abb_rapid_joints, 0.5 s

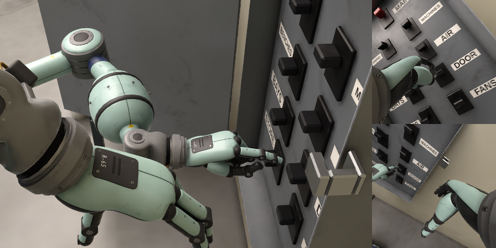R joints 143 39 -95 87 -79 95 -132, 507 -192 1436, 0 0 -100, 100 0 0, 96, tips 15 -12 123, 21 106 124, 4 106 125, -13 107 122. L joints 99 33 -97 107 11 -72 92, 695 83 1206, 74 0 -68, -68 1 -74, 0, tips 33 -78 95, 29 -110 121, 5 -40 64, -10 -37 59. Torso joints 452. Camera 538 -452 1828, 4 74 -67, 100 -6 0
T_ROB_R: MoveAbsJ [142.6,38.6,-95.1,87.0,-78.8,94.9,-131.7], vmax, fine, tool0;
T_ROB_R: g_MoveTo 96.0;
T_ROB_R: Set_thumb [14.9,-12.0,123.1];
T_ROB_R: Set_index [21.1,105.6,124.2];
T_ROB_R: Set_middle [3.9,106.3,125.3];
T_ROB_R: Set_ring [-12.6,106.7,121.6];
T_ROB_L: MoveAbsJ [99.1,33.1,-97.1,106.6,10.5,-72.3,92.4], vmax, fine, tool0;
T_ROB_L: g_MoveTo 0.0;
T_ROB_L: Set_thumb [32.5,-78.3,94.5];
T_ROB_L: Set_index [28.9,-110.1,121.3];
T_ROB_L: Set_middle [5.3,-39.8,64.4];
T_ROB_L: Set_ring [-10.0,-37.3,58.7];
Set_torso [452.4];

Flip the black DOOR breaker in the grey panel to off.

T_ROB_R: MoveAbsJ [142.5,38.6,-95.1,86.9,-78.8,94.9,-131.7], vmax, fine, tool0;
T_ROB_L: MoveAbsJ [97.3,32.0,-97.2,103.8,6.3,-70.9,93.7], vmax, fine, tool0;
T_ROB_L: Set_thumb [32.5,-78.2,94.3];
T_ROB_L: Set_index [28.9,-109.4,121.7];
T_ROB_L: Set_middle [5.3,-39.8,64.3];
T_ROB_L: Set_ring [-10.0,-37.3,58.6];
